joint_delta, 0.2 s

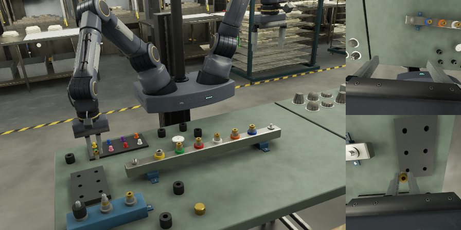R joints 36 35 1 85 -22 50 -22, 436 -498 932, 0 0 -100, -1 -100 0, 19. L joints -12 7 4 97 -20 82 19, 395 206 1186, 0 0 -100, 0 -100 0, 110. Torso joints 585. Base. Camera 1341 -522 1437, -86 29 -41, 35 93 -7

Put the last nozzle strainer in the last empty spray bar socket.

R432481494540488500574492
